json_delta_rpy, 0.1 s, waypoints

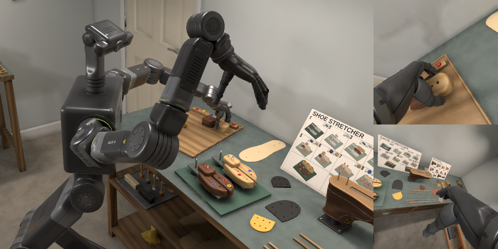R 422 -305 579, 0 0 -100, 100 0 0, 96, tips 15 -12 123, 21 106 124, 4 106 125, -13 107 122, -28 104 102. L 543 572 40, 0 1 -100, -69 -73 0, 65, tips 14 -7 124, 24 -86 126, 7 -87 125, -10 -41 66, -21 -39 59. Base. Camera 212 -1266 1022, 7 88 -47, 100 -5 6

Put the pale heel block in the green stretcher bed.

{"right": {"position": {"x": 0.0, "y": 0.1, "z": 0.0}, "rotation": {"roll": 0.1, "pitch": -0.1, "yaw": -0.1}}, "left": {"position": {"x": 0.0, "y": 0.0, "z": 0.5}, "rotation": {"roll": -0.3, "pitch": 0.5, "yaw": -0.2}, "grip": 0.61, "thumb": {"thumb_x": 1.0, "thumb_y": -5.0, "thumb_z": 0.0}, "index": {"index_x": 0.0, "index_y": 5.0, "index_z": 0.0}, "middle": {"middle_x": 0.0, "middle_y": 5.0, "middle_z": 0.0}, "ring": {"ring_x": -0.1, "ring_y": 0.0, "ring_z": -1.4}, "little": {"little_x": 0.2, "little_y": -0.1, "little_z": -0.3}}, "base": {"forward": -0.2, "left": 0.3, "turn_left": 0.0}}
